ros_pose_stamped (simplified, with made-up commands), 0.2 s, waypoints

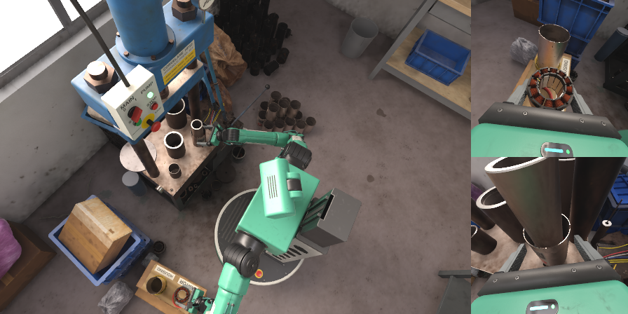R 580 -263 544, 82 19 -54, 23 -97 1, 100. L 233 509 344, 81 13 -57, 17 -98 2, 78. Base. Camera 134 360 2068, 13 -37 -92, -87 -49 7
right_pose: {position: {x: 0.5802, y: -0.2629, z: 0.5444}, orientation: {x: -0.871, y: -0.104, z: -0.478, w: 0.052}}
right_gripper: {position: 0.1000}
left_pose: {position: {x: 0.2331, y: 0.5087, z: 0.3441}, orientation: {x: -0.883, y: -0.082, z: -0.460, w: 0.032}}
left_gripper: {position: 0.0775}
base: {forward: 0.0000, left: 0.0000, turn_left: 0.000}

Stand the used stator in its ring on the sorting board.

right_pose: {position: {x: 0.5940, y: -0.2598, z: 0.5357}, orientation: {x: -0.870, y: -0.103, z: -0.478, w: 0.053}}
left_pose: {position: {x: 0.2308, y: 0.5306, z: 0.3203}, orientation: {x: -0.882, y: -0.082, z: -0.462, w: 0.035}}
left_gripper: {position: 0.0674}
base: {forward: 0.0001, left: 0.0000, turn_left: 0.000}
